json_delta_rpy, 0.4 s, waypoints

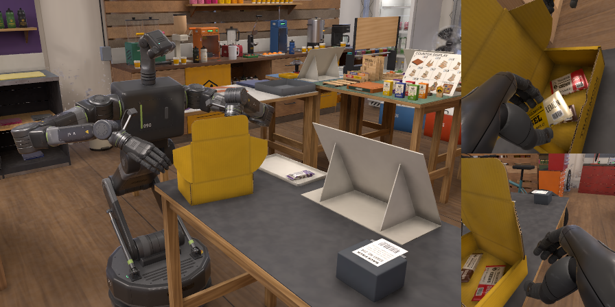R 525 -155 148, 12 65 -75, 98 6 21, 44, tips 15 18 124, 21 76 125, 4 77 126, -13 76 122, -28 79 109. L 519 92 133, -1 1 -100, -63 78 1, 41, tips 15 -16 125, 21 -72 125, 4 -72 125, -12 -72 121, -28 -68 109. Base. Camera 1794 -678 643, -80 50 -32, 53 84 -2

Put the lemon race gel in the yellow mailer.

{"right": {"position": {"x": -0.2, "y": 0.3, "z": 0.2}, "rotation": {"roll": 0.0, "pitch": -0.1, "yaw": 0.0}, "thumb": {"thumb_x": 0.1, "thumb_y": 0.4, "thumb_z": 0.0}, "index": {"index_x": 0.2, "index_y": -0.4, "index_z": 0.0}, "ring": {"ring_x": 0.0, "ring_y": -0.5, "ring_z": 0.0}, "little": {"little_x": -0.1, "little_y": -0.4, "little_z": 0.0}}, "left": {"position": {"x": 10.8, "y": -88.5, "z": -12.1}, "rotation": {"roll": -0.1, "pitch": -0.5, "yaw": -15.9}, "grip": 0.28, "thumb": {"thumb_x": 1.0, "thumb_y": -16.0, "thumb_z": -3.0}, "index": {"index_x": -0.3, "index_y": 9.2, "index_z": -1.9}, "middle": {"middle_x": 0.1, "middle_y": 4.4, "middle_z": -1.1}, "ring": {"ring_x": 0.3, "ring_y": 2.7, "ring_z": -0.7}, "little": {"little_x": 0.0, "little_y": 0.2, "little_z": 0.0}}, "base": {"forward": 0.0, "left": 0.1, "turn_left": 0.1}}
